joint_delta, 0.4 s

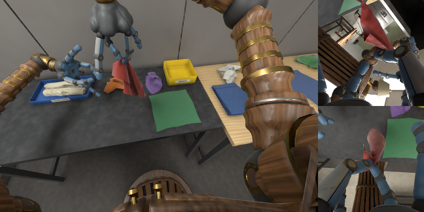R joints 18 106 -71 100 109 -106 -142, 562 58 364, 0 0 -100, -65 -76 0, 0, tips 0 -9 179, 116 0 177, -1 10 179, -119 0 176. L joints 59 75 -86 82 -22 94 3, 622 224 246, -43 -90 -11, 90 -43 -2, 23, tips 0 21 177, 144 0 159, 0 -21 176, -143 0 160. Torso joints 265. Base. Head -10 54. Camera 110 -10 649, 58 -10 -81, -17 -99 0

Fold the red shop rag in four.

R497497504498499494419500t500512493i500500500m501483490r500500500 L394476504392525605460509t500505502i502500498m500496503r497500498 T499 B500500500
